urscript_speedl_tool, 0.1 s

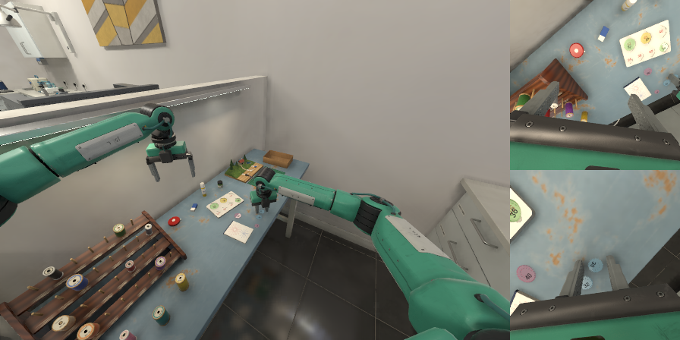R 33 601 571, -4 99 15, 97 0 25, 36. L -285 352 500, 0 100 0, 97 0 24, 110. Camera 614, 0 55 84, 100 0 0

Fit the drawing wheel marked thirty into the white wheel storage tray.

speedl(in_tool([0.000, 0.000, 0.000, 0.00, 0.00, 0.00]), a=5) # right
rq_move(178) # right
speedl(in_tool([0.000, 0.000, 0.000, 0.00, 0.00, 0.00]), a=5) # left
rq_move(0) # left
